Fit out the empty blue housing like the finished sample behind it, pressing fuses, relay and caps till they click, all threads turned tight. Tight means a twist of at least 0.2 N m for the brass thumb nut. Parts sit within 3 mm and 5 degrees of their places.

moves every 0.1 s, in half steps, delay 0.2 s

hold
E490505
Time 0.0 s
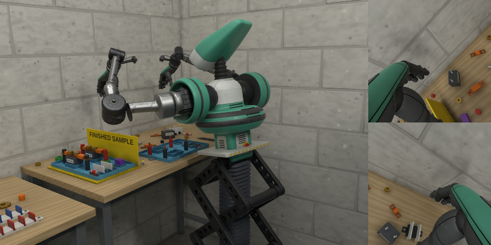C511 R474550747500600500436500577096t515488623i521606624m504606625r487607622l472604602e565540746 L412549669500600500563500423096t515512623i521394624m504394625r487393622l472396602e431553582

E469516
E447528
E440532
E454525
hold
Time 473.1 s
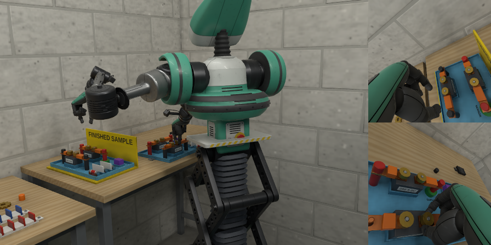C511 R490608662497600505462494592009t512530624i516563626m507545563r490543556l478542551e570537682 L395569612500600500592500460017t515476624i515431625m507456574r490460566l478461559e436537520

Rt515539480
hold
R502500501500500500500
hold
R501498498
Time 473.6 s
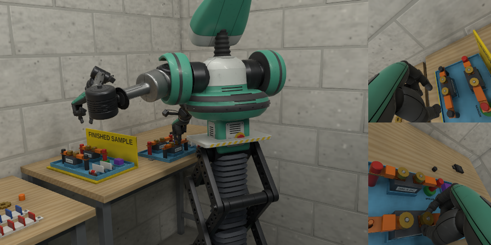C511 R490608662498600506464494593009t513530624i516563626m507545563r490543556l478542551e569538682 L395569612500600500592500460017t515476624i515431625m507456574r490460566l478461559e436537520

hold
hold
Rt509525491i503475490
Rt501505499i500496499
Rt500499500i501501500
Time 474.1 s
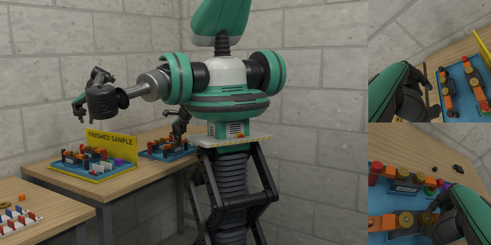C511 R490608662498600506464494593010t514529624i515563626m507545563r490543556l478542551e569538682 L395569613500600500592500460017t515476624i515431625m507456574r490460566l478461559e436537520

Rt500499500i501501500
Rt501498500i501501500
Rt501498500i500501500
Rt501493500i500506500m500499503r500498502l500499502
R500500500500498500500t501495500i499507499m500499506r500499504l500499503
R500500500500486500500i499504499r500498507l501498506
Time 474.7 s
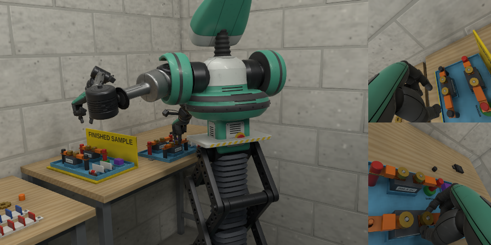C511 R490608661498600506464494593018t514524624i516570626m507544565r490542557l478541552e569538681 L395569612500600500592500460017t515476624i515431625m507456574r490460566l478461559e436537520

R502498501500472500500t501500500i499500500m500500506l500499504
R502498501500466500500m500500506r500500504l500500503
R501500503500464500500r500500502l500500502
R501500503500464500500r500500502
R500500500498464499500r500500502
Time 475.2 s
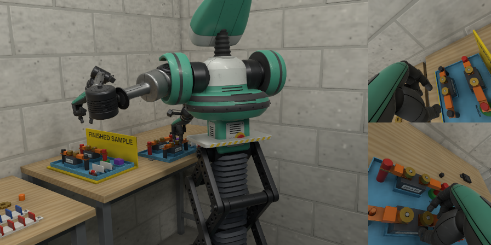C511 R490607662497600505444494583020t515523624i515571626m507544573r490541563l478540557e574534683 L395569612500600500592500460017t515476624i515431625m507456574r490460566l478461559e436537520

R500500500497464501500r500500502l501500501
R502500501499464502500r500499501
R502498501500464500500
R500498500500466500500l500499501
R499500502500466500500
